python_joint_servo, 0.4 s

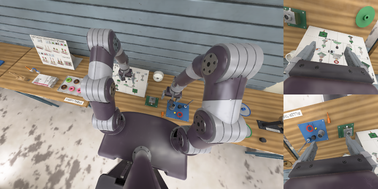R joints -14 12 26 124 0 18 14, 329 -119 1042, 0 0 -100, 0 100 0, 94. L joints 8 27 26 99 0 28 -8, 437 244 1015, 0 0 -100, 0 100 0, 94. Torso joints 830. Base. Camera 5 18 1685, 43 10 -90, 23 -97 0
right.servo_j([-0.250, 0.215, 0.449, 2.162, -0.002, 0.316, 0.252])
right.gripper.move(0.094)
left.servo_j([0.142, 0.475, 0.452, 1.721, 0.001, 0.494, -0.143])
left.gripper.move(0.094)
torso.move(0.830)
base.move(0.000, 0.000, 0.000)

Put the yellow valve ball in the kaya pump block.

right.servo_j([-0.224, 0.238, 0.470, 2.155, 0.001, 0.280, 0.145])
right.gripper.move(0.054)
left.servo_j([0.140, 0.476, 0.451, 1.720, 0.000, 0.495, -0.141])
